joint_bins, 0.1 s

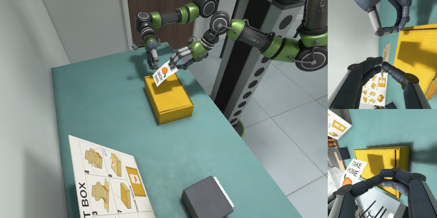R joints -4 -6 100 79 -82 94, 438 1 125, 7 64 -77, -5 -77 -64, 0, tips 0 -6 129, 12 4 130, -12 4 130. L joints -42 -31 136 -15 -84 36, 389 86 198, 90 -8 -42, -42 3 -91, 0, tips 0 6 144, 12 -6 146, -12 -7 146. Torso joints 685. Base. Camera 690 655 714, -26 -56 -78, -92 40 2

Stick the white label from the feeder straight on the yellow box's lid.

128 128 128 128 128 128 0 128 128 128 128 128 128 128 128 128 132 130 123 133 125 124 0 128 129 128 128 128 128 128 128 128 128 128 128 128
